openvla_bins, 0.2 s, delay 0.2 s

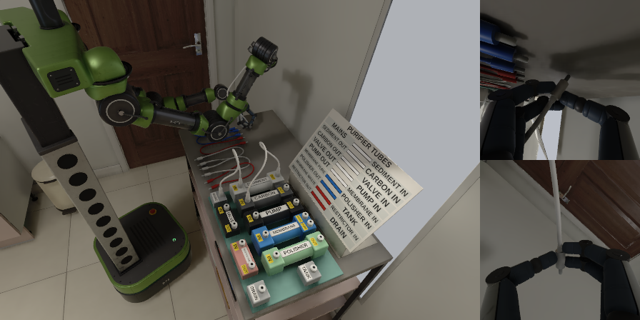R 75 -476 1213, -30 -49 82, -72 -45 -53, 6, tips 0 -11 126, 12 11 130, -12 12 130. L 59 -178 1440, 46 89 6, 73 -42 53, 0, tips 0 8 127, 12 -14 132, -12 0 126. Base. Camera 1757, 1 -72 -70

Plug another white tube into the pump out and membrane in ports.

119 127 132 138 110 165 0 128 128 128 128 128 128 128 128 128 126 102 112 125 123 128 0 128 128 128 128 128 128 128 129 128 128 128 128
